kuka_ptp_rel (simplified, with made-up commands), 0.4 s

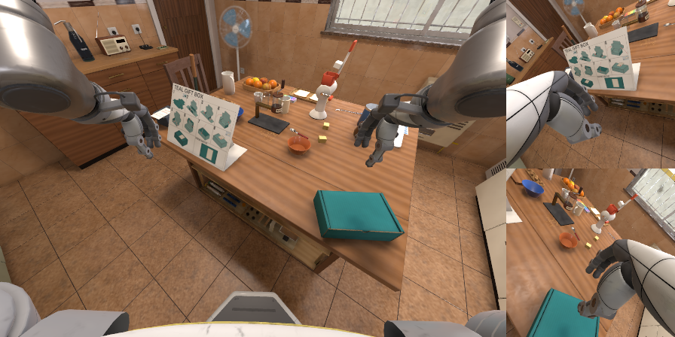R joints 95 91 -66 135 -97 84 -103, 446 -260 323, 0 0 -100, 98 -18 0, 53, tips 13 16 134, 25 86 136, 7 85 135, -11 43 71. L joints 70 84 -34 134 -99 97 -106, 447 261 322, 0 0 -100, -99 -17 0, 23, tips 15 -31 134, 25 -70 136, 7 -70 135, -11 -43 71. Torso joints 652. Base. Head 1 47. Camera 134 2 590, 68 2 -73, 2 -100 0

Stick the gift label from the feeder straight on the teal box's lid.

L: PTP_REL {A1 -0.03, A2 0.05, A3 0.02, A4 0.01, A5 0.02, A6 -0.04, A7 -0.01}
L: GRIP(23.8)
SET_base({forward 52.4, left 115.1, turn_left -0.28})
